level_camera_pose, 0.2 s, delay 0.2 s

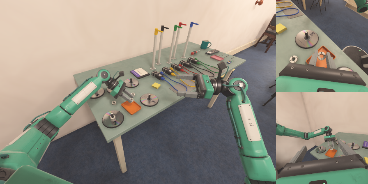R 183 320 429, -98 7 20, 20 -2 98, 110. L -44 512 541, 73 66 -16, -22 0 -98, 29. Camera 584, 0 65 76, 100 0 0
R546580357402507520520498598110 L489628385573566484478500402029

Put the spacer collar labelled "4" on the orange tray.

L489633384573566484478500402019
